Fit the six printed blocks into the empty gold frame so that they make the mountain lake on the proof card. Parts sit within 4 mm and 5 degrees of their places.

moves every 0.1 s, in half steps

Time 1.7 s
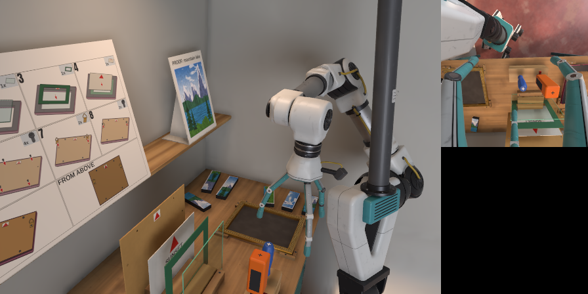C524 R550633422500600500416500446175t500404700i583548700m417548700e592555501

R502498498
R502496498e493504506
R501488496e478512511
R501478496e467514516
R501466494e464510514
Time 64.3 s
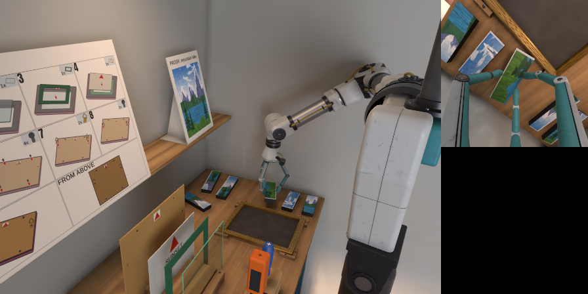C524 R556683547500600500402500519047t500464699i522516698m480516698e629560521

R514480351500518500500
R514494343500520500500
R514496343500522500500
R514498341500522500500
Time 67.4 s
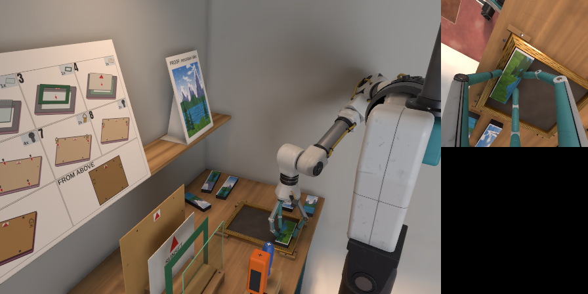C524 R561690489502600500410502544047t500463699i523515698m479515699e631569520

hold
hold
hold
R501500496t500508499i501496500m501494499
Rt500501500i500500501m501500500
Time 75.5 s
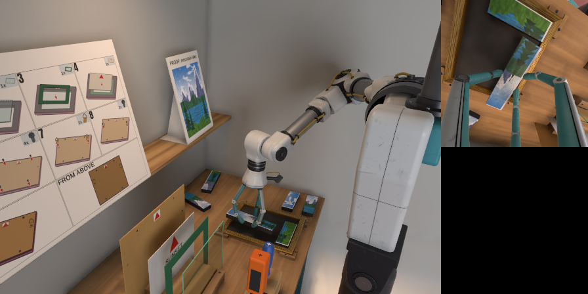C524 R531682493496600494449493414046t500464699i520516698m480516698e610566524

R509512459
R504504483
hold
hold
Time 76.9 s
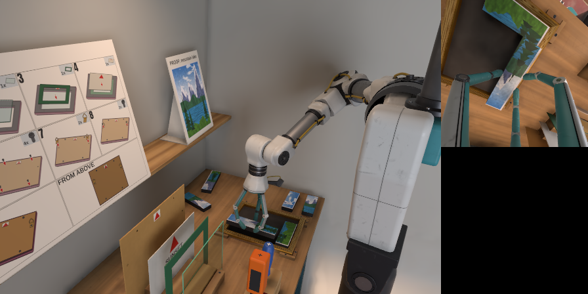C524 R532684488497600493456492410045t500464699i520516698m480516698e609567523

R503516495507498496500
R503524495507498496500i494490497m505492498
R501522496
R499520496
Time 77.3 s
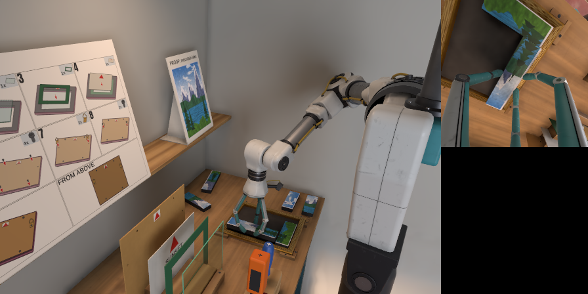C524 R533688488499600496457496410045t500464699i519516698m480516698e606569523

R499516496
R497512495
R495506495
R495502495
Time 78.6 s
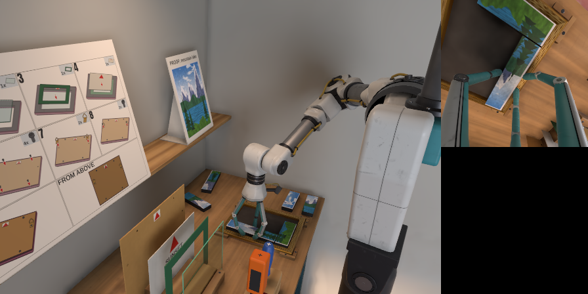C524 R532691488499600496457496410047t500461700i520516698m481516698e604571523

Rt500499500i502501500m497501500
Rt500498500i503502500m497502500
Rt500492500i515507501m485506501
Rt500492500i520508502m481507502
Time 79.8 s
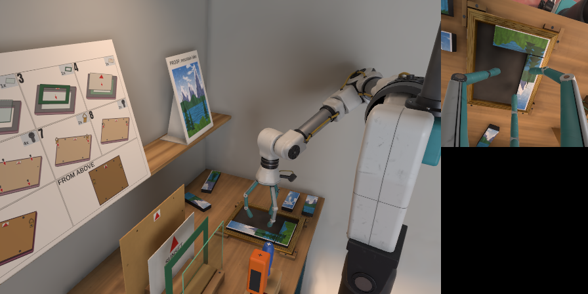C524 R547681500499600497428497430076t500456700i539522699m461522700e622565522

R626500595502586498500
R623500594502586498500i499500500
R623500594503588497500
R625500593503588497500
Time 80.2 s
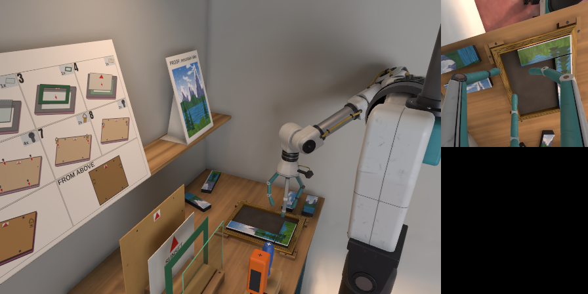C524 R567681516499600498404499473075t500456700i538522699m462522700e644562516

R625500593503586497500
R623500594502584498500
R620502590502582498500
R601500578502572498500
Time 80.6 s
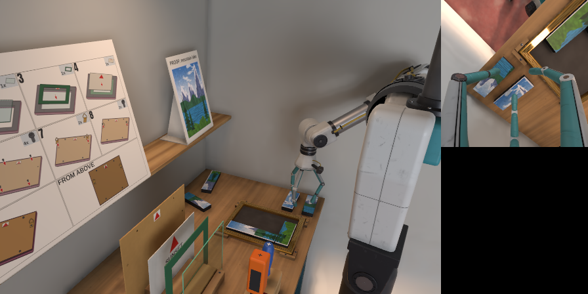C524 R585682530500600499401500515075t500456700i538522699m462522700e659558509

R579500560502556500500e539492471
R549498536502536500500e522500481
R526498517
hold
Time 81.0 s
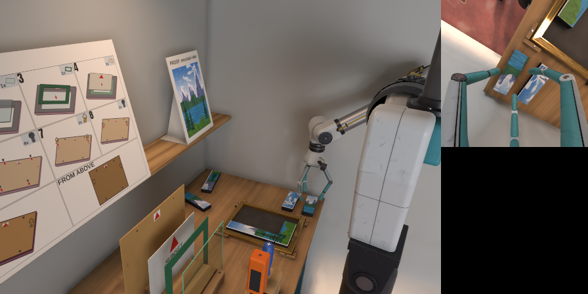C524 R595682538500600500409500541075t500456700i538522699m462522700e664557505

hold
hold
R500522498
R500544500
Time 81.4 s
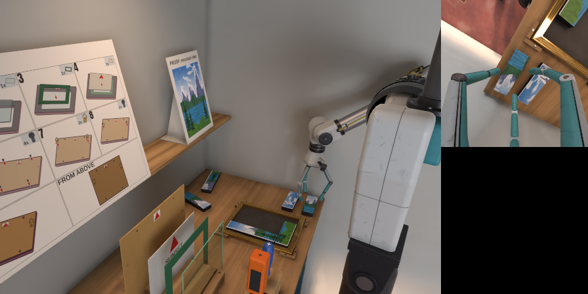C524 R596684538500600500409500541075t500456700i538522699m462522700e664557505

R500558502500502500500
R500552502
R500532500
R501514496
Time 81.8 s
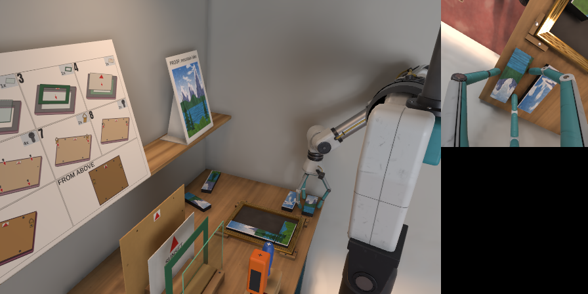C524 R596692539500600500409500542075t500456700i538522699m462522700e659558509

hold
hold
hold
Rt500506500i495497500m505497500
Rt500511500i490494500m510494500
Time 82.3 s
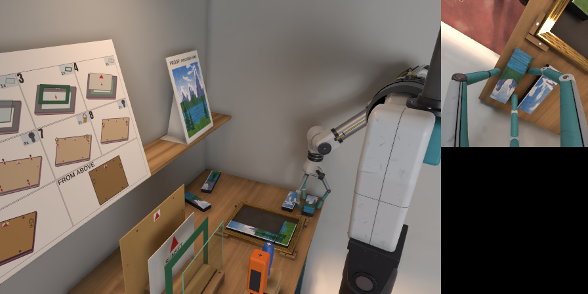C524 R596692539500600500409500542069t500460700i536521700m464521700e659558509

Rt500512500i490494500m510494500
Rt500501500i490494500m511494500
Ri501500500m510493500
Rt500504499i499498499m501498499
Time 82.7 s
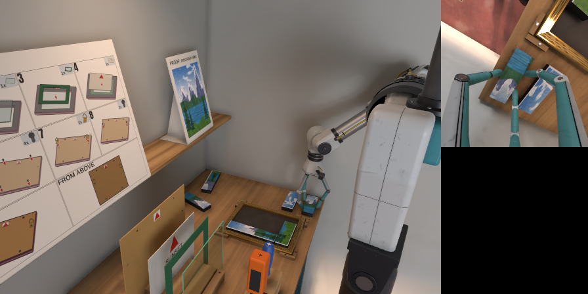C524 R596692539500600500409500542054t500461700i528517700m476516700e659558509

Rt500512498i497496499m500498499
Rt500517497i488493497m504495498
Rt500516497i487490497m509491497
Rt500514497i489488497m510490497
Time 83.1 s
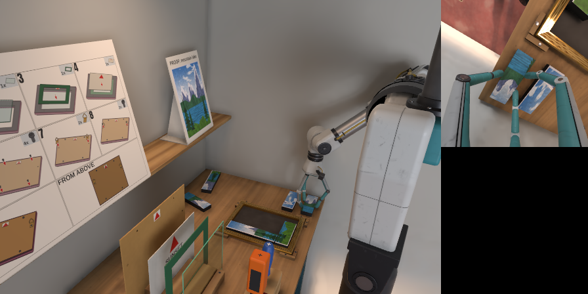C524 R596692539500600500409500542050t500465700i523518699m475517699e659558509

R499484496t500513497i494488497
R499462496m508489497
R484442485502484500500i496488497m506489497
R455432463500460500500
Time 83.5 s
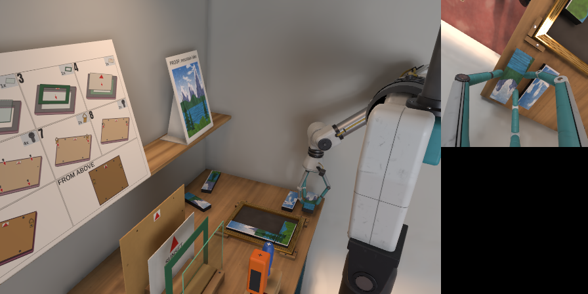C524 R595687538500600500408500538049t500464699i524516698m477516699e661558507

R421440438500432500500i491492497m509492497
R396462419500412498500
R384482409500400498500
R376494405500394500500
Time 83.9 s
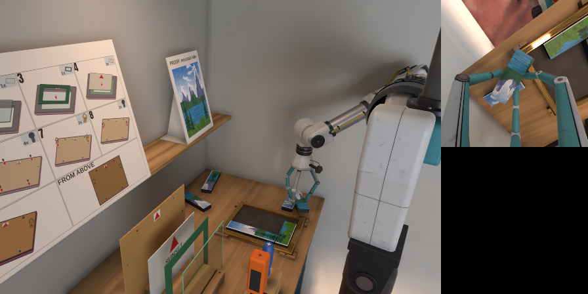C524 R578681526500600500400500490047t500465699i522517698m479517698e656558510

R376496405500394500500i494491498m506491498e406522547
R376498405500394500500e394516548
R378498404500394500500e385518544
R381500408500396500500i494490498m505490498e380516539
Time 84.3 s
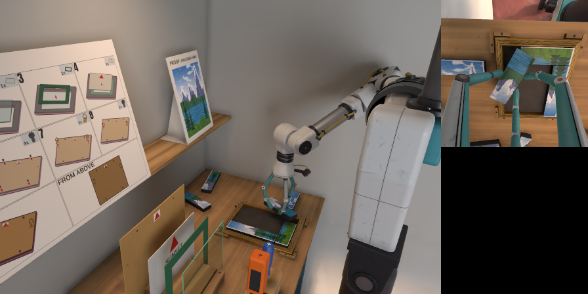C524 R560681512500600500419501441047t500465699i522517698m479517698e639562518

R395506417498410500500
R420514436498430500500
R448516458500454502500
R474512477500476502500i495489498m505490498
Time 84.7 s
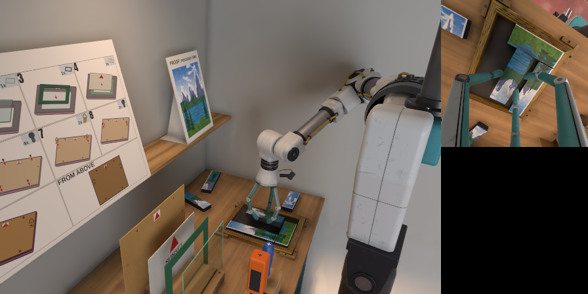C524 R545683501500600500455500411047t500464699i521517698m479516698e621565523

hold
hold
hold
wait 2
R505506497502500498500i496489498m504490498
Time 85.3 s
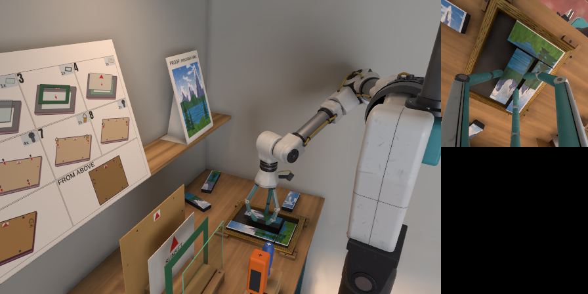C524 R544684500500600500457500410047t500464699i522516698m479516698e620565523

R507516496502498498500
R507522496
R503522497i493492498m507492498
R502520498
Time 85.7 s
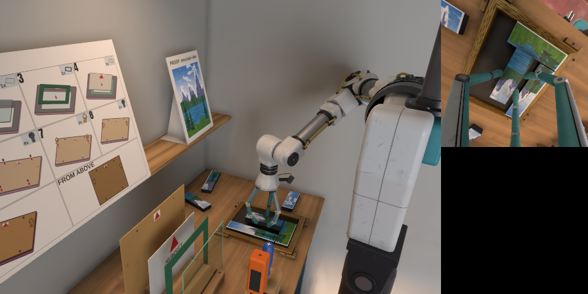C524 R545687500501600501457501410047t500464699i522516698m479516698e619567523

R499518496
R499516496
R500512498
hold
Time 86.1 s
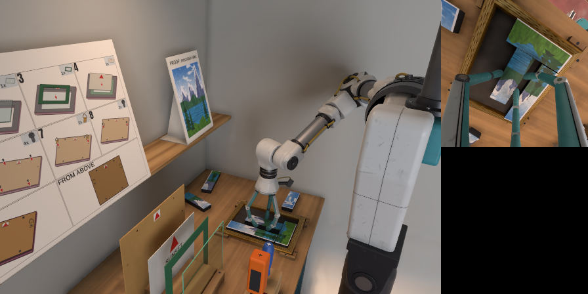C524 R545690500501600500457501410047t500464699i521517698m479517698e618568523

hold
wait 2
R501498496t500507499i497496499m503496499
Rt500501500i500500501m500500501
Rt500499500i501500500m499500500
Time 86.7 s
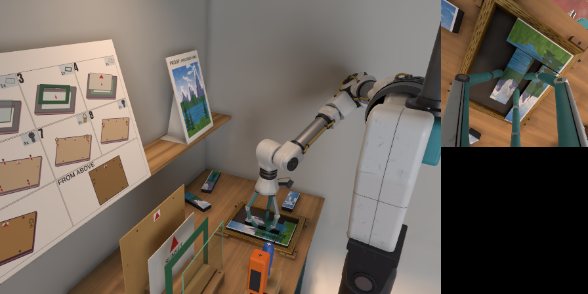C524 R545691500501600501457501410047t500464699i521517698m479517698e618569523

R502496498t500498500i502500500m498500500
R500492498t500498500i502500500m498501500
R500486498t500498500i503501500m497501500
R500482502491502504500t500492500i512505501m488505501
R503484505482502510500t500492500i513504501m487504501
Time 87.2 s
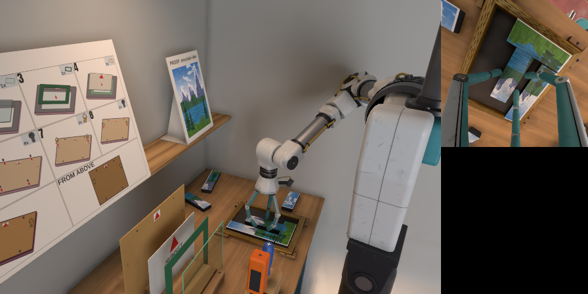C524 R545690500501600500457501410054t500461699i524518698m476519699e619568523

R504488509474502514500t500495500m489503501
R506494509472500514500t500501500i505501500m494500500
R504498507472500514500i502500500
R501500504474500512500t500502500
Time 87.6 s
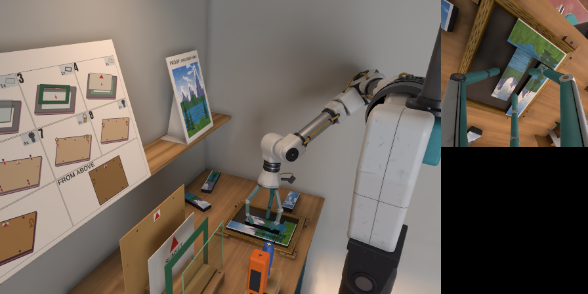C524 R545688501493599485457483411074t500456699i537522699m463522699e626566522

R496500491482500510500
R491498477i501500500
R487498470
R487498468
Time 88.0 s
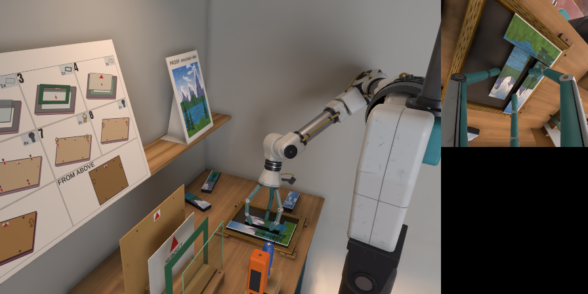C524 R544688498489597477458474413074t500456699i537522699m463522699e627566521

R488498474
R491498479
Re492496502
hold
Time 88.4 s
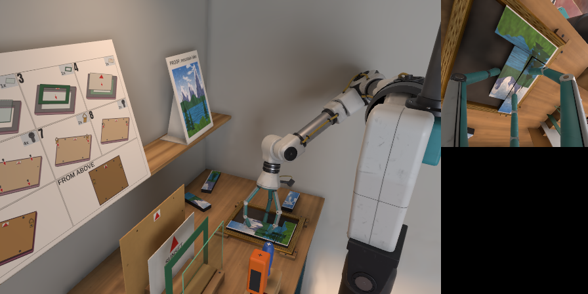C524 R542689495489597477458474413074t500456699i538522699m462522699e625566522

hold
R501498496
hold
hold
hold
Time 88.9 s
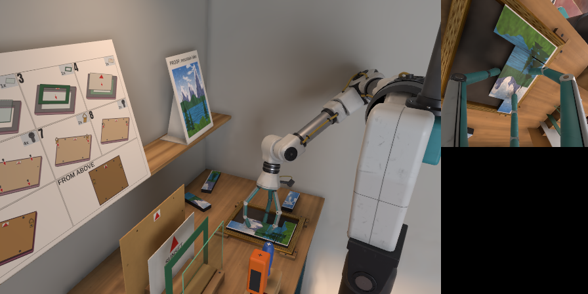C524 R542688495489597477458474413074t500456699i538522699m462522699e625566522

R502496502
R506492507
R511472514502494500500
R519452522504484501500
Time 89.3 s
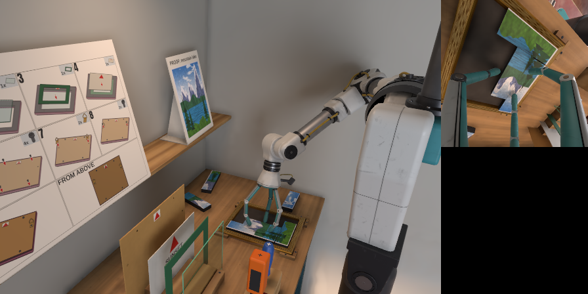C524 R543687497489597477459475412074t500456699i538522699m463522699e626565522

R543448548511454506500
R571460579521422510500
R593480604525398511500
R601492615527386510500
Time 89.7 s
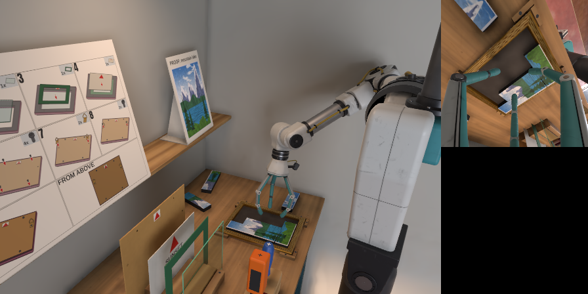C524 R552681508492598482493482402074t500456699i538522699m462522699e636561519

R604498618526382507500
R604500618524380505500
R604500618523380501500
R601502613520384500500
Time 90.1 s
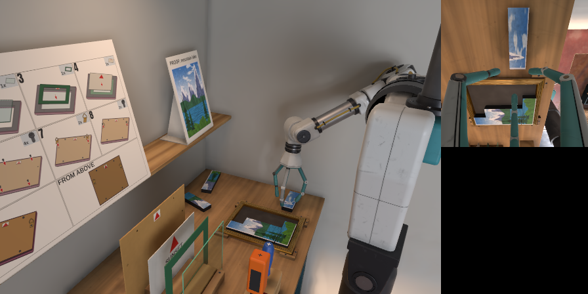C524 R571681531497600493563496422074t500456699i538522699m462522699e647559515

R586500594518400498500
R567500571514422497500
R540498542509452496500
hold
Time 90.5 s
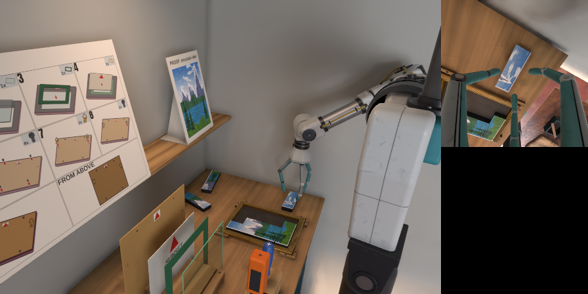C524 R582682543500600499589500455074t500456699i538522699m462522699e653558512

hold
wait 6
R499496496
hold
hold
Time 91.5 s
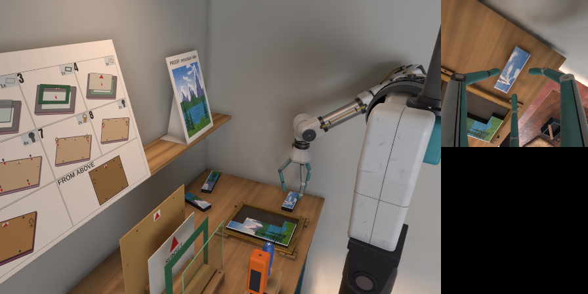C524 R583682544501600500590499456074t500456699i538522699m462522699e653558512

R500522498
R500546500
R500560500
R500554500
